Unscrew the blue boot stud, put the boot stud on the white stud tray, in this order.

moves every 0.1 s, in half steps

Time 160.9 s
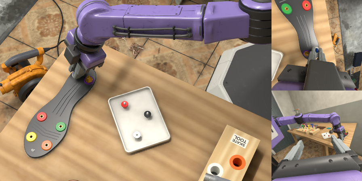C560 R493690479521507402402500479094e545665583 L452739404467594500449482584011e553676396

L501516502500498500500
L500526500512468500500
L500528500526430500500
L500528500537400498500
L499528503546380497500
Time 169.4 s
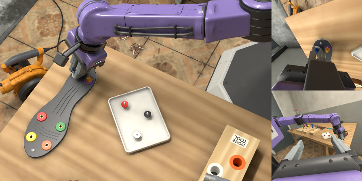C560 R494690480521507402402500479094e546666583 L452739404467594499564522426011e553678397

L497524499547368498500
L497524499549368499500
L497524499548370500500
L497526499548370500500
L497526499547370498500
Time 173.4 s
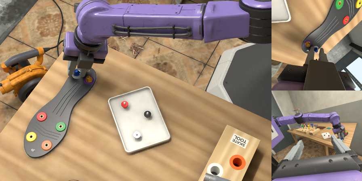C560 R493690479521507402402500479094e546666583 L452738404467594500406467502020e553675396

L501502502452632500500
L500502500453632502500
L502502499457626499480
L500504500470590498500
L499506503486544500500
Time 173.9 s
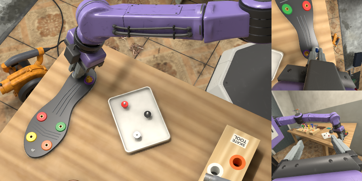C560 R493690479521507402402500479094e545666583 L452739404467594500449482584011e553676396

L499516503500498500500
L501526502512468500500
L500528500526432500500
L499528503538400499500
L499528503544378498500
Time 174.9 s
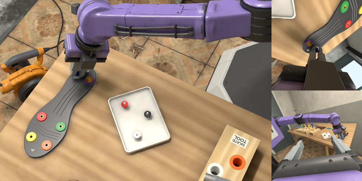C560 R494690480521507402402500479094e546666583 L452739404466594499410467472011e553676396

L497526499548370497500
L497526499547368498500
L497526499547368498500
L497526499546368497500
L497526499547370498500
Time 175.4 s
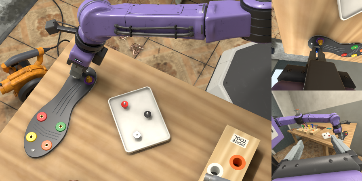C560 R494690480521507402402500479094e546666583 L452739404466594499476491404011e553677397

L497526499547370498500
L497524499547370498500
L497524499548370497500
L497524499548368497500
L497524499547368498500
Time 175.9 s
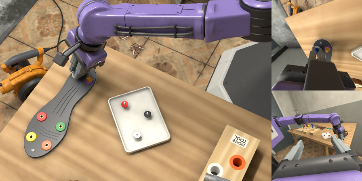C560 R494690480521507402402500479094e545665583 L452739404467594499564522426011e553677397

L497524499547368498500
L497524499548370500500
L497524499548370500500
L496526498548370500500
L496526498547368498500
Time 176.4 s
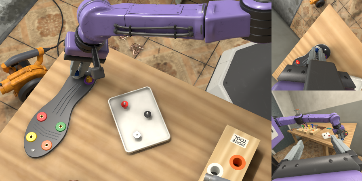C560 R494690480521507402402500479094e545665583 L452739404466594500592533519011e553677397

L498526497547368498500
L499526498547368498500
L499522498546374497500
L499508498538396497500
L499494498527426497500
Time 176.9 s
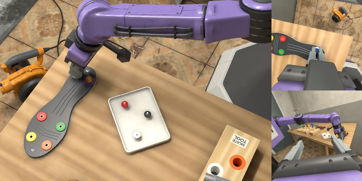C560 R493690480521507402402500479094e545665583 L452739404466594500537513592011e553677397

L499492498516458499500
L499492498507480500500
hold
hold
hold
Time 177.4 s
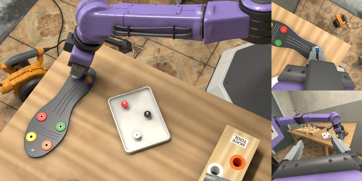C560 R493690479521507402402500479094e546666583 L452738404468595500520507598010e553676396

L497500499494514502511
L497500499488534500500
L500502500477570501500
L500502500465600501500
L500500500458622501500
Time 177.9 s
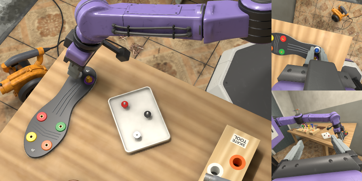C560 R493690479521507402402500479094e546666583 L452738404467594500551518584021e553676396

L499500498453630502500
L500500500454632499500
L500502500452634500500
L502500499454632499500
L500500500453632502500
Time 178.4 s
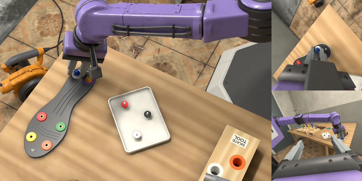C560 R493690479521507402402500479094e546665583 L452738404468595500595532496021e553677397

L500498500455632500500
L500500500455632500500
L500500500455632500500
L500502500453632502500
L500500500453634502500
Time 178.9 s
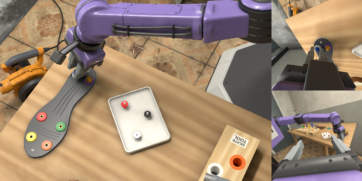C560 R493690479521507402402500479094e545665583 L452738404467595500553518417021e553676396

L501500497453632502500
L500500500454632499500
L500500500454632499500
L501500502454632499500
L500500500455632500500
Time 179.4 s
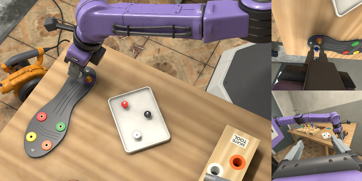C560 R493690479521507402402500479094e546666583 L452738404467594499459485410021e553676396

L500500500455632500500
L499500498455632500500
L500500500453632502500
L500500500453632502500
L502500499452632500500
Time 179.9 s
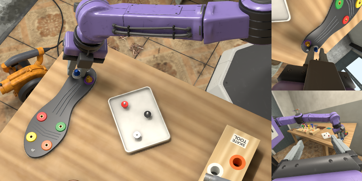C560 R493690479521507402402500479094e546666583 L452738404466594500406466502021e553676395

L500502500454632499500
L500502500454632499500
L501504502457626499480
L502504499469590501500
L502506499484544501500
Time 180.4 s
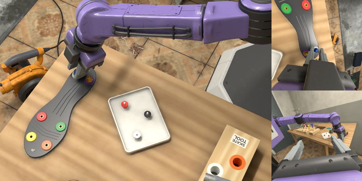C560 R493690479521507402402500479094e546666583 L452739404467594500449482584021e553676395

L500514500500498500500
L501522502512468500500
L500518500523432499500
L498514501535402499500
L498514501544380498500
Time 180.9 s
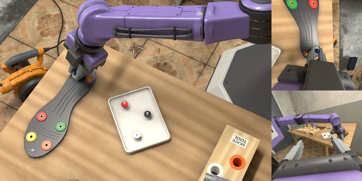C560 R493690479521507402402500479094e545665583 L452740404467594499429475566015e553678397

L498514501547372498500
L498514501548370500500
L498514501546370501500
L498514501546370501500
L498514501546368501500
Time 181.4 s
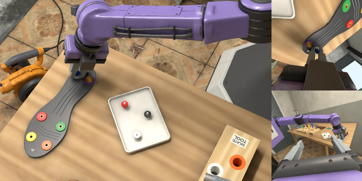C560 R493690480521507402402500479094e546666583 L452740404467594499409468472015e553678397

L498514501548368500500
L497514502549366502500
L495514503549364502500
L494514502549366502500
L496514500548368500500
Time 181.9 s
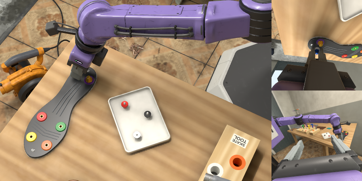C560 R494690480521507402402500479094e545666583 L452740404467594499476490403015e553678398

L494514499548370500500
L496516498548370500500
L494518499545370500500
L494518499545370500500e502500506
L494518499547370498500
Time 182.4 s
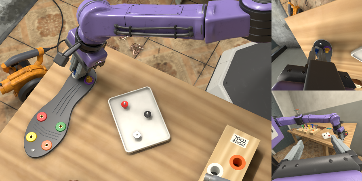C560 R494690480521507402402500479094e546666583 L452739404467594499565522427013e553678398

L494520499548370500500
L496520498548370500500
L496520498546370501500
L496522498546370501500
L496522498547368498500
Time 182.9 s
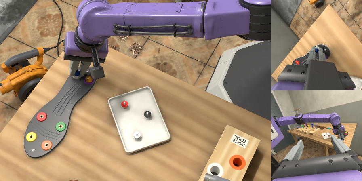C560 R493690480521507402402500479094e546666583 L452739405467594500593533519013e553677397

L498522497547368498500
L498522497547370498500
L500520496544374498500
L501508497537396498500
L501494497527424497500
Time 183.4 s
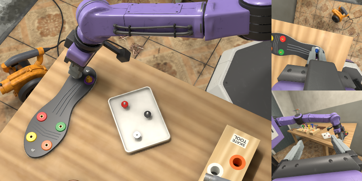C560 R493690480521507402402500479094e546666583 L452739404466594500537513592012e553677398

L501490497515458497500
L502490499
hold
hold
hold
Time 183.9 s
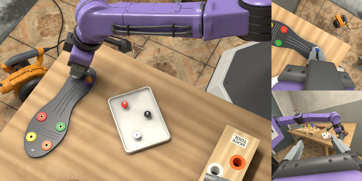C560 R493690479521507402402500479094e546666583 L452738404467595500519507598010e553676397

L500498500496516500510
L500500500488536500500
L502500499475572502500
L502502499465602501500
L499502498458622501500
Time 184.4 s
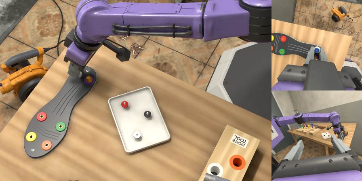C560 R493690479521507402402500479094e546666583 L452738404467594500552518584020e553675395

L499502498455630500500
L501502502452632500500
L500500500452632500500
L500500500453632502500
L500500500455632500500
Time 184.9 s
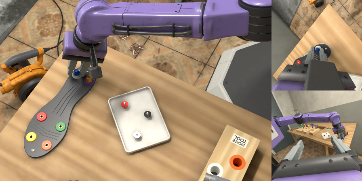C560 R493690479521507402402500479094e546666583 L452738404467595500594533507020e553676397

L500500500455632500500
L500498500453632502500
L500500500453632502500
L500500500453632502500
L499500498454632499500
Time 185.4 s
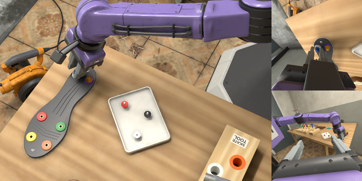C560 R493690479521507402402500479094e546666583 L452738404467594500545515412020e553675396

L500500500454632499500
L500500500454632499500
L501500502455632500500
L500500500455632500500
L500500500455632500500
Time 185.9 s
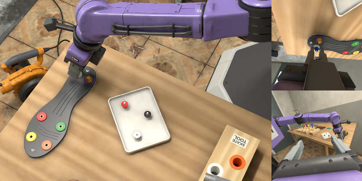C560 R493690479521507402402500479094e546666583 L452738404467594500451483415020e553676396

L499500498453632502500
L500500500453634502500
L502500499453634502500
L502500499454632499500
L502502499454632499500
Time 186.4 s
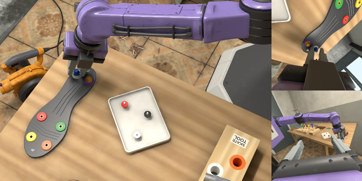C560 R493690479521507402402500479094e546666583 L452738404467594500406467503020e553675395

L500502500454632499500
L500502500453632502500
L500502500455624500480
L502502499469588501500
L500506500
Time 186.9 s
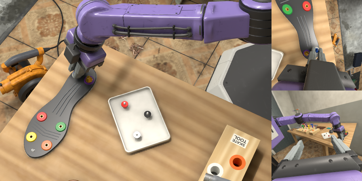C560 R493690479521507402402500479094e546666583 L452738404467594500449482584011e553676395

L501516502502500499500
L501526502512468500500
L501528502525430498500
L499528503537400498500
L499528503546378497500
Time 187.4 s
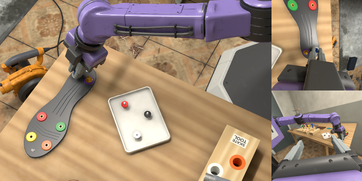C560 R494690480521507402402500479094e546666583 L452738404466594499429475566011e553677397

L499528503548372497500
L499528503548370497500
L499528503547370498500
L498526504547368498500
L497526502548368500500
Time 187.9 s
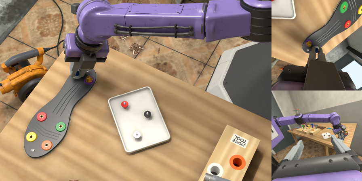C560 R494690480521507402402500479094e546666583 L452738404466594499410467472011e553677397

L497526502548370500500
L497526502548370500500
L497526502547370498500
L498524501547368498500
L497524499547370498500
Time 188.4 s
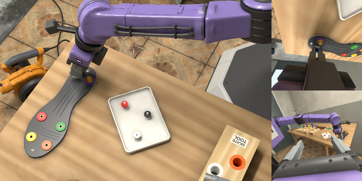C560 R494690480521507402402500479094e546666583 L452739404466594499475490404011e553677396

L497524499548370497500
L497524499548370497500
L497524499548368497500
L497524499547368498500
L497524499547368498500
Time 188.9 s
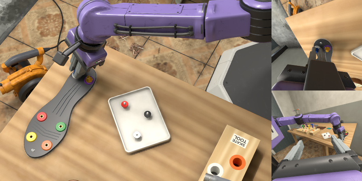C560 R494690480521507402402500479094e546666583 L452739404467594499564522426011e553677397

L497524499547368498500
L497524499549368499500
L497524499549368499500
L497524499548370500500
L497524499547370498500e499506513
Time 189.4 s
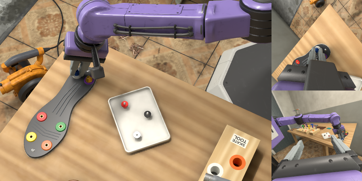C560 R494690480521507402402500479094e546666583 L452739404467594500592533519012e553677397

L496524498547370498500
L498522497547368498500
L499520498544372498500
L496504498500498500500
hold
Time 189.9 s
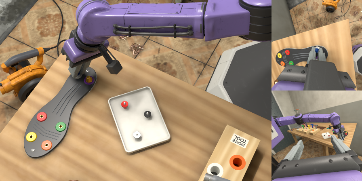C560 R493690480521507402402500479094e546666583 L452739404467594500577527557012e553677397

hold
hold
hold
L496502498501498502500
L496500498
L496496498
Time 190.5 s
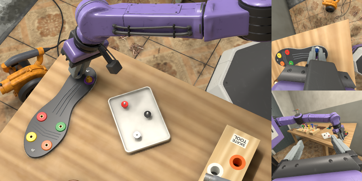C560 R493690479521507402402500479094e546666583 L452739404467595500577526558012e553676397

L496492498
hold
hold
hold
hold
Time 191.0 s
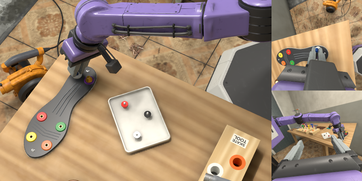C560 R493690479521507402402500479094e546666583 L451738404467594500577527558011e553676397

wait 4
L501500502
hold
hold
hold
L500480500
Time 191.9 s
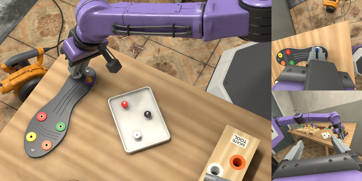C560 R493690479521507402402500479094e546666583 L452738404467594500577527558011e553675396

L503460498
L518452491501500502500
L537458483502500503500
L551466476503498505500
L568472468502498506500
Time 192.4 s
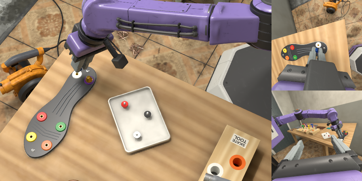C560 R493690480521507402402500479094e546666583 L455731403465594500576528558011e556666383

L591480460501496509500
L613490451498496508500
L627500446500496500500
L626510445504498488500
L614520448510500472500
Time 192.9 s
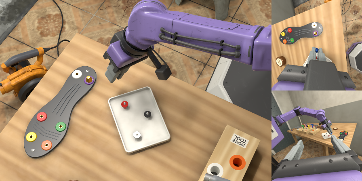C560 R493690479521507402402500479094e546666583 L478727393461592499573531561011e573655358

L594528454517504460500
L568532466521506455500
L546532475522506460500
L523522488516504473500
hold
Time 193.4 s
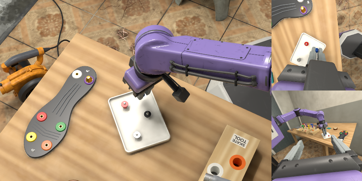C560 R493690479521507402402500479094e546666583 L493733385487598513580502561011e577658353

L502502499
hold
hold
hold
L502504499
L502508499
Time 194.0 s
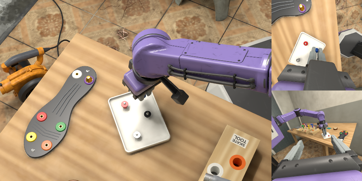C560 R493690479521507402402500479094e546666583 L493734385489598514580500560011e577658353

L502512499
L502512499
L502512499
L503512501
L503512501
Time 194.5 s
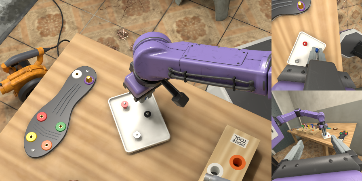C560 R493690479521507402402500479094e546666583 L493736385489598514580500560011e577659353

L502512499
L500512500
L500512500
L500510500
hold
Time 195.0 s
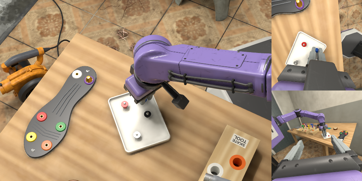C560 R493690479521507402402500479094e546666583 L494739385489598514580500560011e576661353

L500504500
L500504500
L500506500
hold
L500500500
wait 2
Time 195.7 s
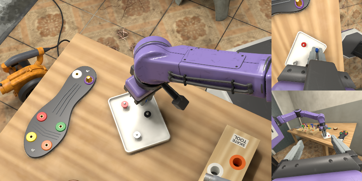C560 R493690479521507402402500479094e546666583 L494740385489598514580500560011e576661353

hold
hold
hold
L500500500500500500511
hold
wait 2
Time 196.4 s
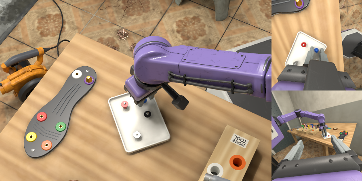C560 R493690479521507402402500479094e546666583 L494740385489598514580500560022e576661353

L500494500
L502474499
L502452499497500502504
L504430500492498510500
L509418499488496518530
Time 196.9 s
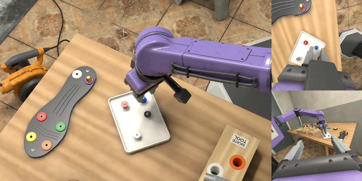C560 R493690479521507402402501479094e546666583 L494731385486598512579504561041e578657352

L516414499485494524500
L523416499484494527525
L532422501482494528500
L535430503482494528514
L534444504483496525500
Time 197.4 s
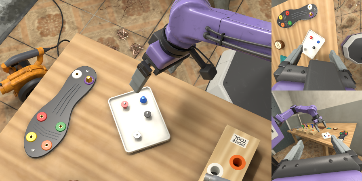C560 R493690479521507402402500479094e545666583 L500714385466594498573528562094e590647347

L528460503487496520500
L517478501
hold
hold
hold
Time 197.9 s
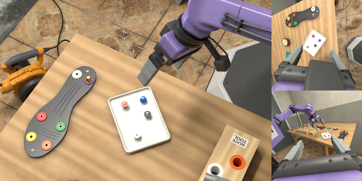C560 R493690479521507402402500479094e546666583 L502710385459591493570536562094e595644346

hold
hold
hold
hold
hold
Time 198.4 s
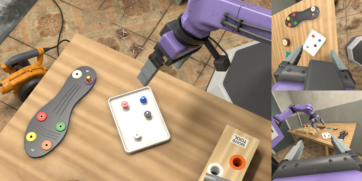C560 R493690479521507402402500479094e546666583 L502710386459591494570536562094e595644346

done
